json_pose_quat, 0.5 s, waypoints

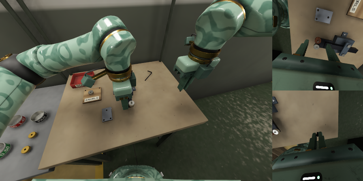R 426 -179 132, 0 0 -100, 27 -96 0, 8. L 388 49 97, -1 1 -100, 97 24 -1, 59. Base. Camera 187 0 389, 65 0 -76, 0 -100 0
{"right": {"position": [0.426, -0.179, 0.132], "rotation": [0.000, 0.990, 0.138, 0.000], "gripper": 0.008}, "left": {"position": [0.388, 0.049, 0.097], "rotation": [0.006, -0.616, -0.788, 0.001], "gripper": 0.059}, "base": [0.000, 0.000, 0.000]}

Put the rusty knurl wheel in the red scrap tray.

{"right": {"gripper": 0.000}, "left": {"position": [0.389, 0.048, 0.088], "rotation": [0.004, -0.614, -0.789, 0.000], "gripper": 0.036}}
